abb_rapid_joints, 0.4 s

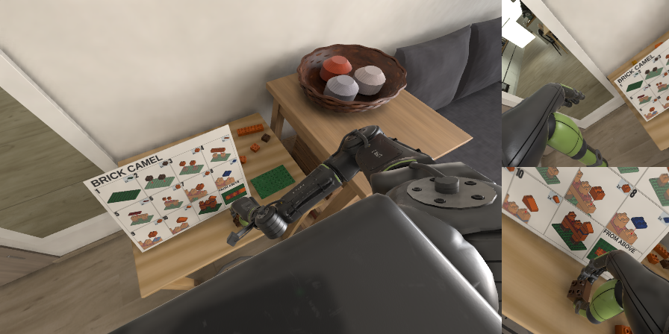R joints 47 39 -114 117 -9 -68 110, 296 -89 732, -1 14 -99, 99 11 1, 26, tips 15 25 124, 25 66 125, 7 67 125, -10 40 59, -21 40 53. L joints 60 116 -17 139 111 -77 38, 266 333 1215, 0 0 -100, -100 0 0, 96, tips 15 12 123, 21 -106 124, 4 -106 125, -13 -107 122, -28 -104 102. Torso joints 471. Base. Head -26 58. Camera 83 -29 1425, 48 -23 -85, -44 -90 0
T_ROB_R: MoveAbsJ [46.7,39.5,-113.8,117.4,-9.3,-67.7,110.3], vmax, fine, tool0;
T_ROB_R: g_MoveTo 26.4;
T_ROB_R: Set_thumb [14.8,25.2,124.1];
T_ROB_R: Set_index [24.5,66.0,125.5];
T_ROB_R: Set_middle [6.6,67.1,124.6];
T_ROB_R: Set_ring [-9.5,39.7,58.8];
T_ROB_R: Set_little [-21.0,39.5,53.4];
T_ROB_L: MoveAbsJ [59.6,115.6,-17.0,138.7,111.5,-77.3,37.5], vmax, fine, tool0;
T_ROB_L: g_MoveTo 96.0;
T_ROB_L: Set_thumb [15.0,12.0,123.1];
T_ROB_L: Set_index [21.1,-105.6,124.2];
T_ROB_L: Set_middle [4.0,-106.2,125.3];
T_ROB_L: Set_ring [-12.6,-106.9,121.5];
T_ROB_L: Set_little [-28.2,-104.4,102.2];
Set_torso [470.7];
Set_base [0.0,0.0,0.0];
Set_head [-25.9,57.8];

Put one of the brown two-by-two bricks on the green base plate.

T_ROB_R: MoveAbsJ [41.2,48.8,-109.4,112.7,-24.6,-42.6,126.8], vmax, fine, tool0;
T_ROB_R: g_MoveTo 11.4;
T_ROB_R: Set_thumb [16.9,43.4,118.9];
T_ROB_R: Set_index [22.8,55.3,122.6];
T_ROB_R: Set_middle [6.1,59.6,121.8];
T_ROB_R: Set_ring [-9.6,40.2,57.2];
T_ROB_R: Set_little [-21.1,40.6,51.1];
T_ROB_L: MoveAbsJ [59.4,115.6,-16.7,138.6,111.5,-77.4,37.5], vmax, fine, tool0;
Set_base [0.0,0.1,0.0];
